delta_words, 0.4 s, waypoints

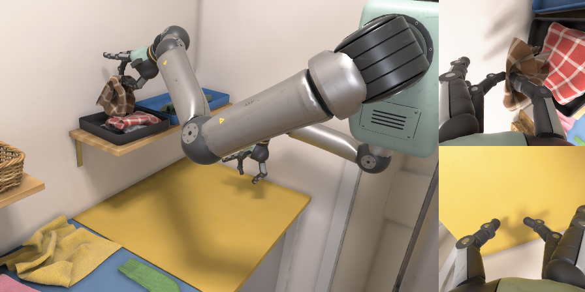R 156 635 1186, -16 98 14, -75 -21 63, 41, tips 0 -30 145, 23 103 129, 0 28 146, -23 103 129. L -261 294 1100, -67 60 43, 49 80 -35, 1, tips 0 4 143, 23 -78 145, 0 -16 145, -23 -85 143. Base. Camera 1549, 3 41 91, 100 -8 0

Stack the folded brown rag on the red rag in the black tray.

R right 0 open 1t500499500i500499500m500501500r500499500 L right 19 down 30 near 14 tipnear 3 tipright 4 close 1t500483490i500499500m500528485r500496497 B500500500
